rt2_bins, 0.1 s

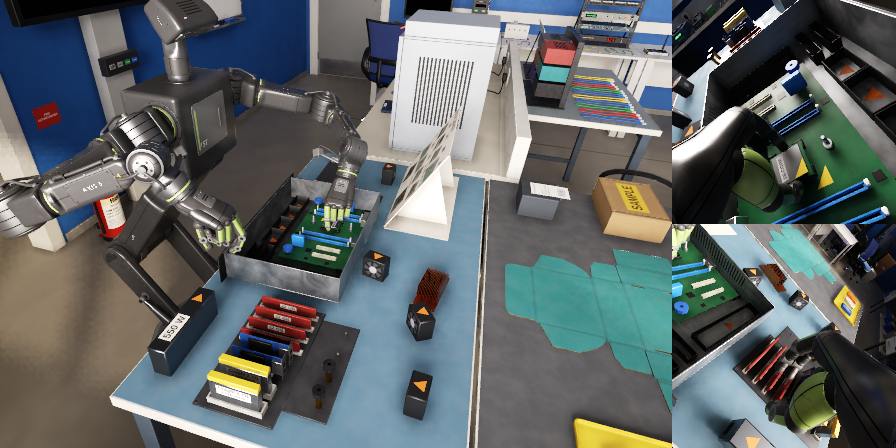R 350 -401 190, 1 0 -100, 97 26 1, 36, tips 15 21 124, 24 72 125, 6 72 125, -10 40 66, -22 39 60. L 471 -14 33, -8 -2 -100, -2 100 -2, 27, tips 15 -17 124, 15 -71 126, 6 -45 62, -10 -43 56, -22 -42 51. Base. Camera 787 -1040 745, -23 80 -56, 95 30 3

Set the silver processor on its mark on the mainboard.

0 128 128 128 128 128 128 160 128 128 128 128 128 128 128 128 128 128 128 128 128 128 128 128 127 128 128 128 128 224 128 128 128 128 128 128 128 128 128 128 128 128 128 128 128 128 128 128
